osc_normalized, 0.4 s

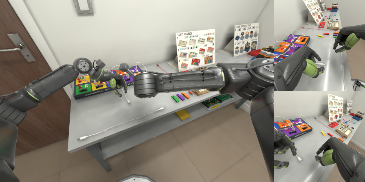R 480 22 103, 23 31 -92, 83 -56 2, 0, tips 15 36 124, 16 55 126, 7 43 74, -10 40 66, -21 39 59. L 493 123 93, -31 -44 -84, -86 50 6, 13, tips 14 -27 124, 16 -66 126, 7 -44 74, -10 -40 65, -21 -39 59. Base. Head 6 42. Camera 106 10 466, 74 7 -67, 10 -100 0

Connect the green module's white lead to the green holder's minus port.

[0.014, 0.377, -0.361, 0.016, -0.013, -0.381, 0.99, 0.001, 0.035, 0.001, 0.002, -0.011, -0.006, 0.000, 0.000, 0.000, 0.000, 0.000, 0.000, 0.000, 0.000, 0.000, 0.108, -0.019, -0.302, -0.161, 0.106, -0.576, 0.75, 0.001, -0.007, 0.006, 0.000, 0.000, 0.000, 0.000, 0.000, 0.000, 0.000, 0.000, 0.000, 0.000, 0.000, 0.000, 0.000, 0.000, 0.000, 0.000, 0.000]
